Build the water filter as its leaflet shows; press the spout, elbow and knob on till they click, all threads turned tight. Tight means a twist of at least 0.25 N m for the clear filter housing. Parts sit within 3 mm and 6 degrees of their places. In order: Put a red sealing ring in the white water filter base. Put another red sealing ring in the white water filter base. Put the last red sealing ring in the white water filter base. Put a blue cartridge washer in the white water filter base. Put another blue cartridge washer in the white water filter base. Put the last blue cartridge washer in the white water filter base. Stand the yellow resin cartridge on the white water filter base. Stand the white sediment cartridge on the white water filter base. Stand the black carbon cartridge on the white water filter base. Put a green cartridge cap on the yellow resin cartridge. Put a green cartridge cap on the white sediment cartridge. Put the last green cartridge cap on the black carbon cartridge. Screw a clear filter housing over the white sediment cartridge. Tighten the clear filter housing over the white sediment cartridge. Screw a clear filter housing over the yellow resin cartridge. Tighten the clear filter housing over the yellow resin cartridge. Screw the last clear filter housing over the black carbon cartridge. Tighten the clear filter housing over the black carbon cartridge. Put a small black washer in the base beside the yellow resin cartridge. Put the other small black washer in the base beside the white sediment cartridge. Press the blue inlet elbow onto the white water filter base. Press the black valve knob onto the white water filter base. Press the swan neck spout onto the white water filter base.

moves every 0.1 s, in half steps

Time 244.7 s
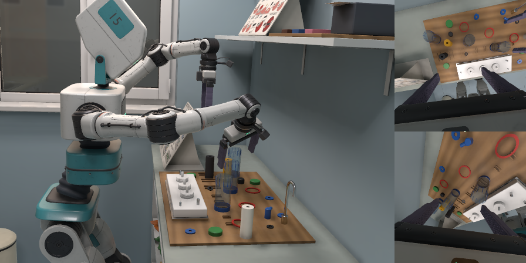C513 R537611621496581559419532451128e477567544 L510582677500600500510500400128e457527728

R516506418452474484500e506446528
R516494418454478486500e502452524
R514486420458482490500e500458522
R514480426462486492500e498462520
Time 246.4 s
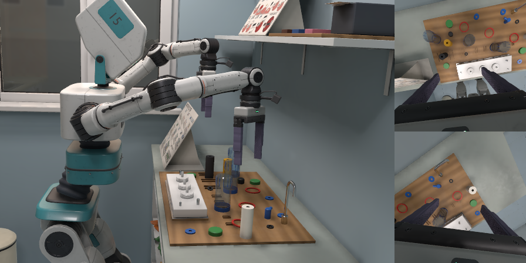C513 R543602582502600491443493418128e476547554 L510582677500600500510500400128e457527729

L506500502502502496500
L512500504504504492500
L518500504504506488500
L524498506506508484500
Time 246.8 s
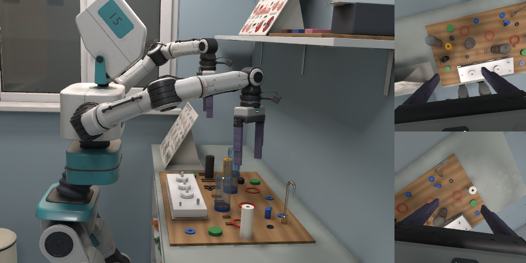C513 R543602582502600491443493418128e476547554 L512582677505600502507501400128e456527729

L530496508508512480500
L536494510510514478500
L540490508512516474500
L544484506514520470500
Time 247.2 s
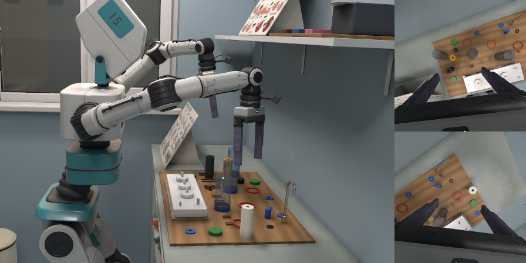C513 R543602582502600491443493418128e476547554 L520580679524597508497509400128e455525729

L548478506516524466500e482484504
L552470502518526464500e480484504
L552462496520530462500e480486504
L552454488522536460500e480486506
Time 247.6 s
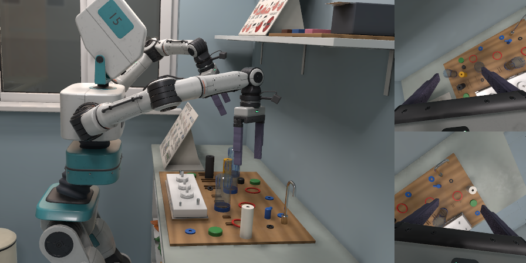C513 R543602582502600491443493418128e476547554 L532574680551585513481525405128e451522730

L548444480526540456500e478484508
L542438472528544454500e476484508
L536434460530546454500e476486508
L536432448526546454500e480490510
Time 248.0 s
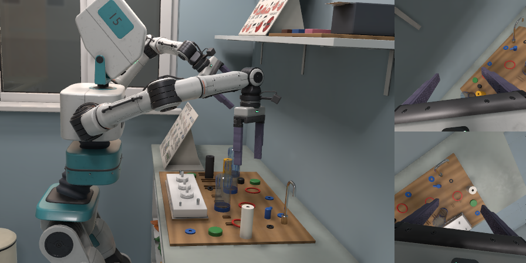C513 R543602582502600491443493418128e476547554 L541560673580560506466554423128e446519732

L540438442510542458500e490496514
L544452446492536464500e498506520
L544466452482532472500e504514522
L536476454480534478500e508518522
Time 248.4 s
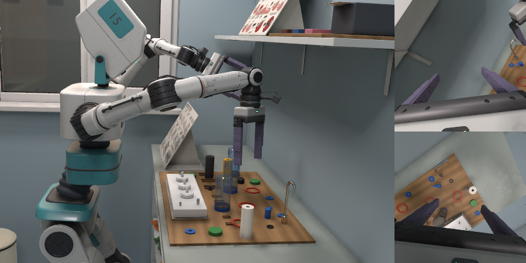C513 R543602582502600491443493418128e476547554 L550549661592535481462564433128e445519735

L524484454480536482500e508518526
L508494454482540486500e508518526
L496508454488544490500e508520524
L488518456496546492500e512526524
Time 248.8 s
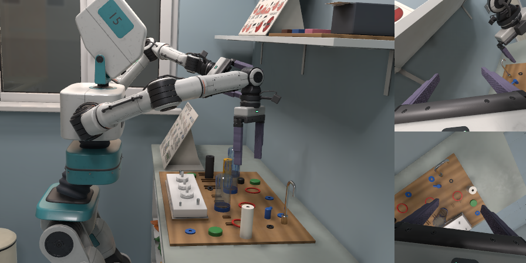C513 R543602582502600491443494418128e476547553 L553548651584521450449560439128e447523740

L484524462504548490500e518530522
L480526466518552482500
L466526460540560460500
L450514450554562436500
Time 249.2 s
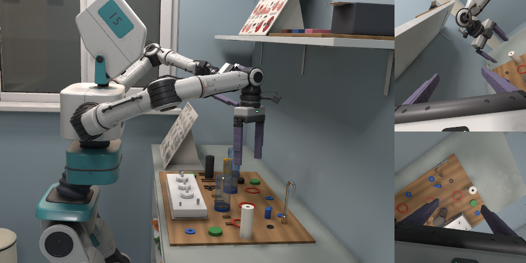C513 R543602582502600491443494418128e476547553 L549553643565520427440572466128e451530743

L442510450558560424500e516518500
L440512458556558420500e512510494
L442518468554558420500
L446528480552558420500
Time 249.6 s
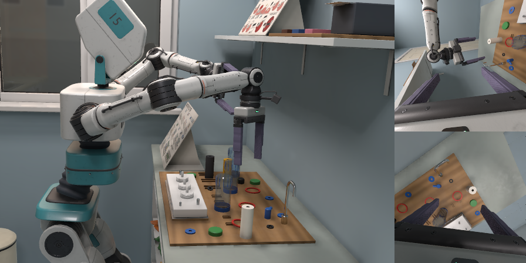C513 R543602582502600491443494418128e476547554 L535557633536527411499596529128e454533743

L450538490548558420500
L456544500546558422500
L462548512544558426500e510510496
L466550520542560428500
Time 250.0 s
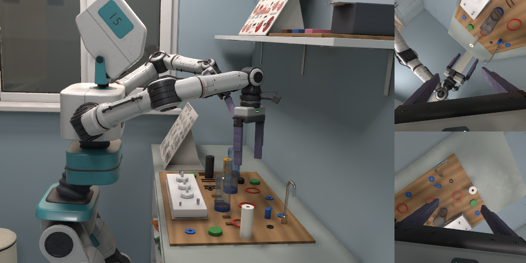C513 R543602582502600491443493418128e476547554 L525566633517544412567561543128e457536743

L472552528542560432500
L480556538540560436500
L486554544538560440500
L492552550538560444500
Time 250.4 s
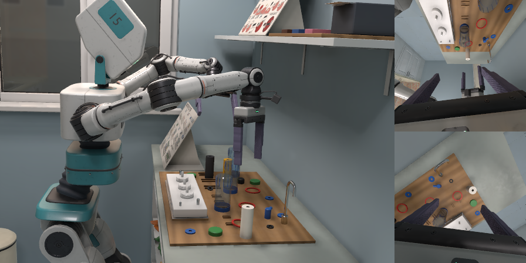C513 R543602582502600491443494418128e476547554 L520578641506564423599507513128e460539742

L496550554538558450500
L500546560536556456500e512512496
L504542562534556460500e512516498
L508538566534554466500e510514496
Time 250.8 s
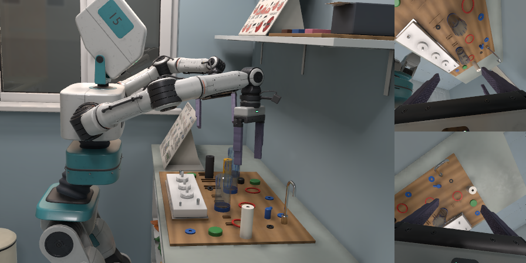C513 R543602582502600491443494418128e476547554 L520589654502582442591474467128e462542742

L508534566532552470500e510510494
L508528564530550474500e508508496
L510524564530546480500e506510496
L510522562528542484500e508508494
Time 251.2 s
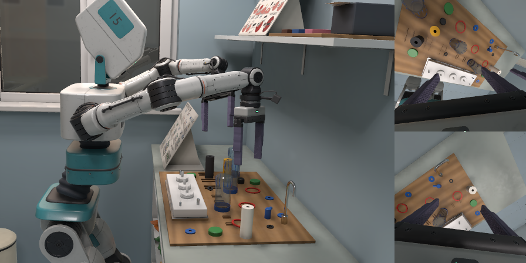C513 R543602582502600491443494418128e476547554 L522595669501593462564471429128e464544741

L508518560528540486500e506508496
L506512558526538488500e506508498
L506510554522534492500e508508496
L506508550520530496500e504506496
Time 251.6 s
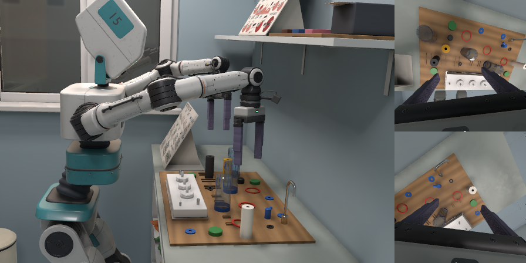C513 R543602582502600491443494418128e476547554 L523598680501598478541480411128e465546741

L506506546518528496500e504504496
L504504540516524498500e504504498
L502502534516520498500e504504498
L502502530514518500500e504504496
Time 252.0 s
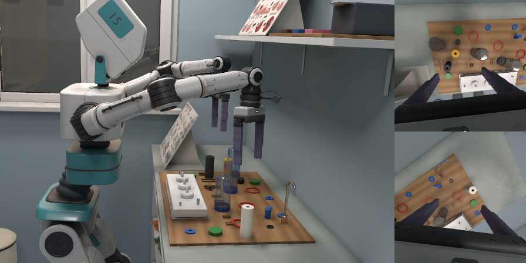C513 R543602582502600491443494418128e476547554 L525599691501600493520493402128e465547740

L502502524510514500500e502504498
L502500520508510500500e502504500
L500500514506508500500
L500500508504506500500
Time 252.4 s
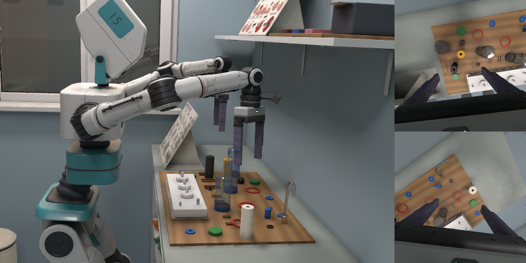C513 R543602582502600491443494418128e476547554 L525599696500600499511499401128e466548740

hold
L500500502
hold
hold
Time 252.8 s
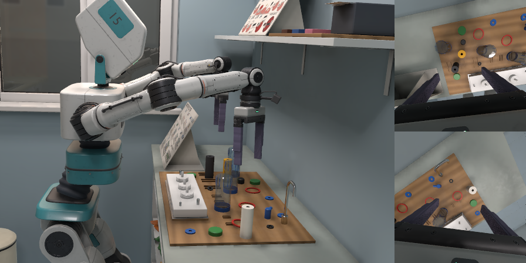C513 R543602582502600491443493418128e476547553 L525599696500600500509500400128e466548740

hold
R500522500 L516510488500502496500
R500546500 L536522474500504492500
R500574498 L556538460500506488500
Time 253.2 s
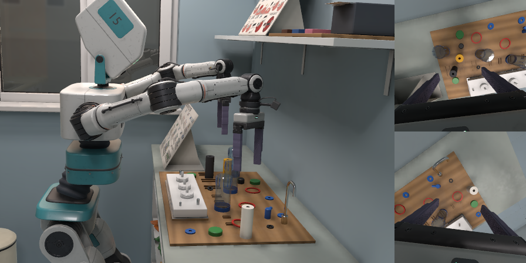C513 R543609582502600491443493418128e477549552 L530603693504600500507500400128e468549738

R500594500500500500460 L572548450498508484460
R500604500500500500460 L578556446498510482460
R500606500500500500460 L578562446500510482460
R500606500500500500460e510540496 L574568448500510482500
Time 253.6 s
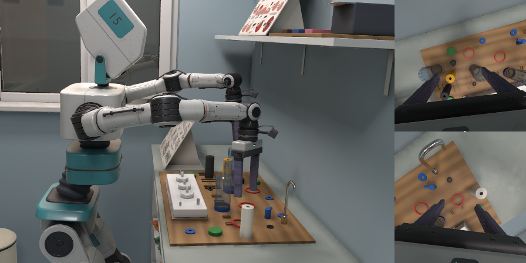C513 R543633582502600490443493418083e478558549 L547616681516599499500499400122e474556726

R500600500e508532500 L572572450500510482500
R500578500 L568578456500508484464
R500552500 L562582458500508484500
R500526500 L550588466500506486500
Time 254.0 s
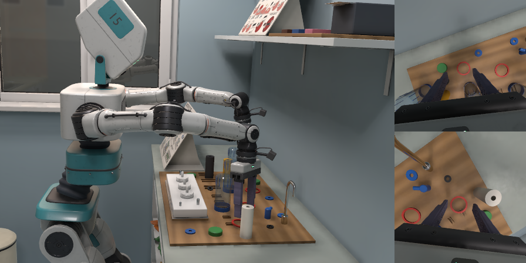C513 R543648582502599490443493418075e480564549 L561633671527596497493499400075e479567713

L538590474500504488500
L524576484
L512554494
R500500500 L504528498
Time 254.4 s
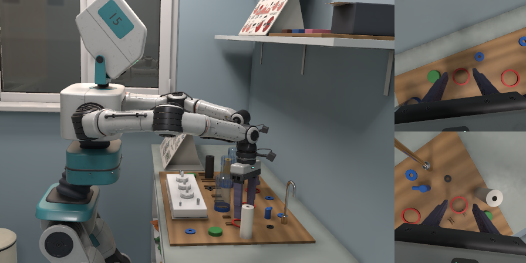C513 R543648582502600490443493418075e480565549 L565647668530595497492500400075e480577707

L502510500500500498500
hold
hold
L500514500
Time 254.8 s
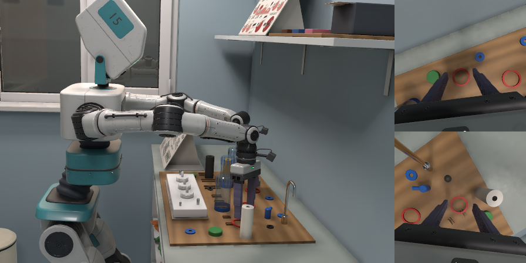C513 R543648582502600490443493418075e480565549 L565649668531595497492500400075e480577707

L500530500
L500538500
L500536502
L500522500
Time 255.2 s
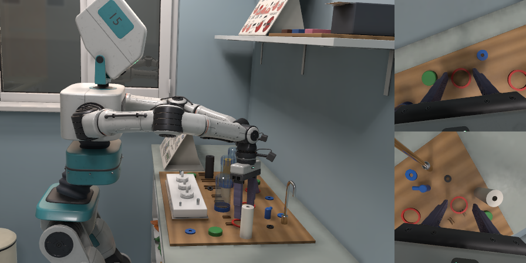C513 R543648582502600490443493418075e480565549 L565657668531595497492500400075e480581706

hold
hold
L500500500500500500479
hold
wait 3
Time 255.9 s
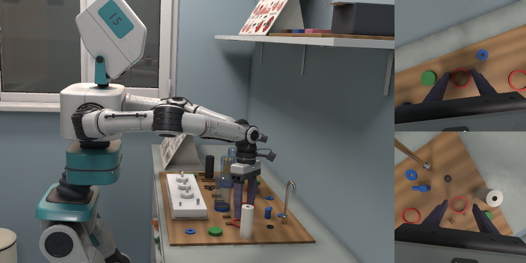C513 R543648582502600490443493418075e480565549 L565657668531595497492500400061e480582706

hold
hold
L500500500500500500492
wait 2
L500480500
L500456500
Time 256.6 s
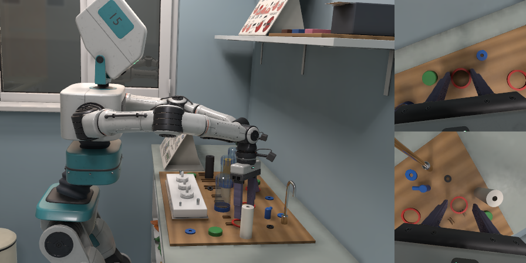C513 R543648582502600490443493418075e480565549 L566654668531595497492500400061e480581706

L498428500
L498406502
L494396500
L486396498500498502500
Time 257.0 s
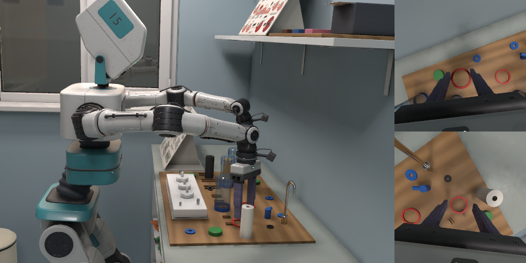C513 R543648582502600490443493418075e480565549 L565636668531595497492500400061e479570708

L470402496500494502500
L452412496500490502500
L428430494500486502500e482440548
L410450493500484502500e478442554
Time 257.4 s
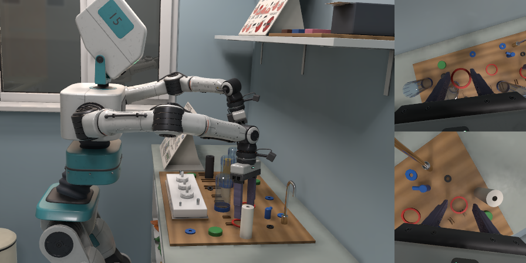C513 R543648582502600490443493418075e480565549 L552615667531595500501500400061e476557716

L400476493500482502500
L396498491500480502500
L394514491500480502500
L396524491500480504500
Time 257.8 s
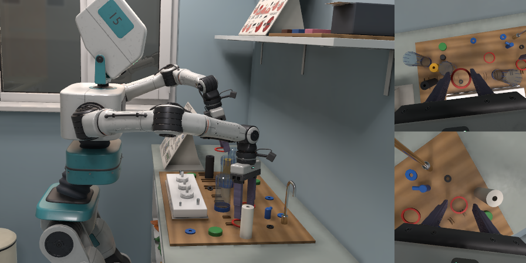C513 R543648582502600490443493418075e480565549 L528615665531595505515500401061e472549727

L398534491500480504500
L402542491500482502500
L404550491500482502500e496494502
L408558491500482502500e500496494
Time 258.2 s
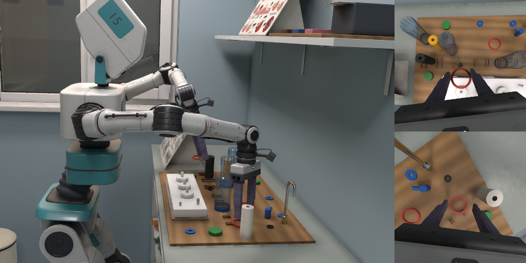C513 R543648582502600490443493418075e480565549 L507624663530595509530500404061e470547729

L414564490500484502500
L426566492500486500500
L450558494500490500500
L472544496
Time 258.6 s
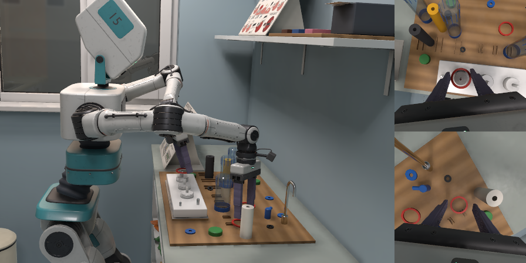C513 R543648582502600490443493418075e480565549 L493637661529595512538500408061e472550725

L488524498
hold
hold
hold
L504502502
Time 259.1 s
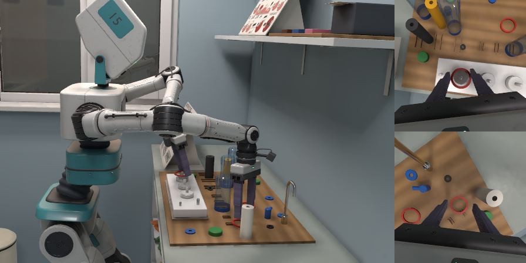C513 R543648582502600490443493418075e480565549 L492639661529595512538500407061e473551724

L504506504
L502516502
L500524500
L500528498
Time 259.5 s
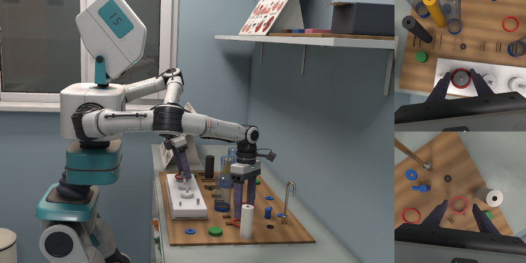C513 R543648582502600490443493418075e480565549 L493643662529595512538500408061e474553724

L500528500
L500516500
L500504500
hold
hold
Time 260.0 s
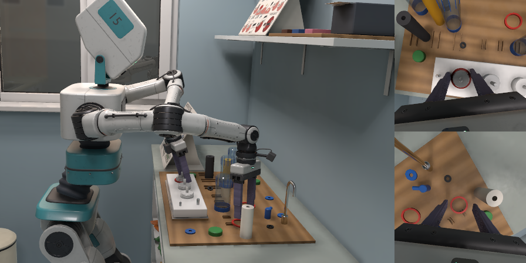C513 R543648582502600490443493418075e480565549 L493646662529595512538500407061e474555724

R500508500 L500502500500498500512
R500518500
R502528500
R502534500
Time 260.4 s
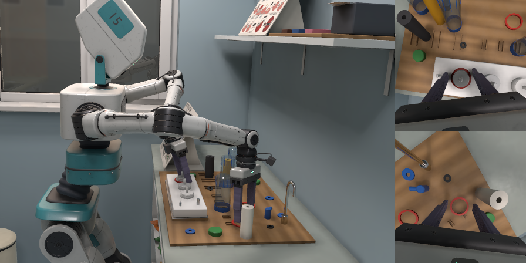C513 R543653582502600490443493418075e481567550 L492646662529595512539500408073e474555723

R500530500
R500522500
R500512500
hold
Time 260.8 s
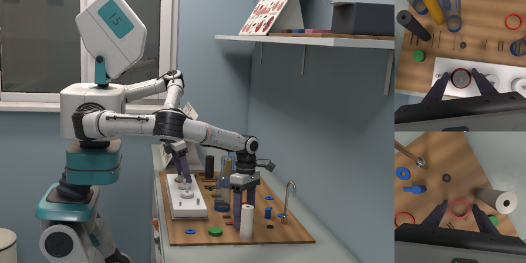C513 R543657582502600490443493418075e481569550 L493646662529595512539500408073e474555723

hold
R500500500500500500478
hold
hold
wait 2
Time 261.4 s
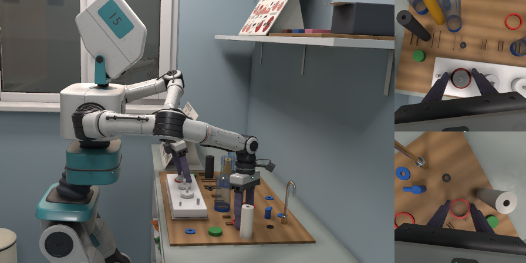C513 R543657582502600490443493418060e481569550 L493646662529595512539500408073e474555723

hold
hold
R500500500500500500493
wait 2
R500480500 L502484502
R500458500 L504462508500500502500
R498434504 L512442520498500504500
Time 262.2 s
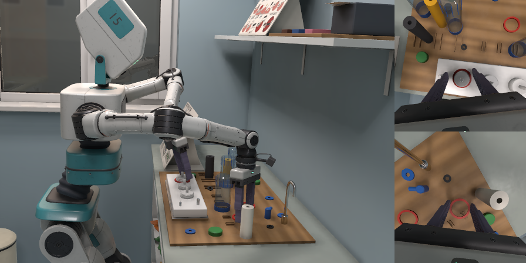C513 R543651582502600490443493418060e480567549 L493641663528595512538500408073e473553725

R494418506 L522432534496500506500
R488408514 L530438552496498510500
R478408524500502500500 L538450566494498514479
R466418536e486456500 L546466574494498516500
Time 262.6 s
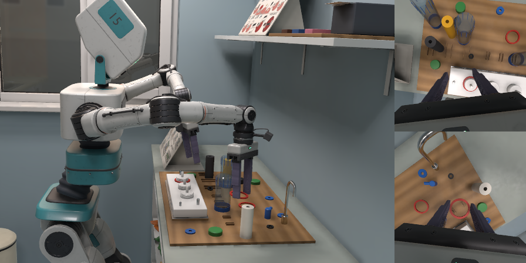C513 R539631587503600491443494418060e478559548 L501628675519598508540500408072e467550739

R456428548500502498500e486456502 L548478578494498516500
R448444560500502496500e488462504 L548490580494498514500
R440460566 L548498580494498514500
R436476570500500498500 L546508578494496514500
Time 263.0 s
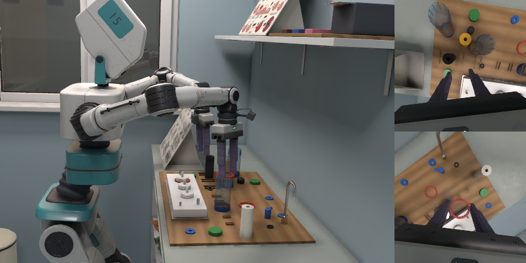C513 R527619600506599490442495419060e475550549 L512626693507600502541499409052e462555750

R436488572500502496500 L544514572496496514500
R436500572500502496500 L532518552496498510500
R434510572500502496500 L520518534498500506500e500510504
R434520572502502496500e510484536 L510512516
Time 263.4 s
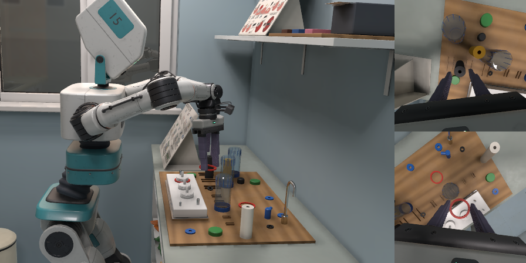C513 R513620617510599489440497420060e476546554 L518630704499600500542500409052e462559753

R436528570e512486542
R440536568502502498500
R442546564500502496500
R448556558500500496500
